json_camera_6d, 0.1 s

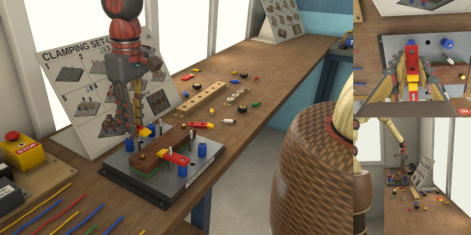R -107 12 692, 0 87 49, 59 -40 71, 23. Base. Camera 460, -1 -87 -49
{"arm": {"position": [-0.107, 0.012, 0.692], "rotation": [-0.811, -0.285, 0.511, 0.585, -0.396, 0.708], "gripper": 0.023}, "base": [0.000, 0.000, 0.000]}

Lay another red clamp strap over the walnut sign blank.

{"arm": {"position": [-0.107, 0.017, 0.694], "rotation": [-0.811, -0.277, 0.516, 0.585, -0.398, 0.706], "gripper": 0.012}, "base": [0.000, 0.000, 0.000]}
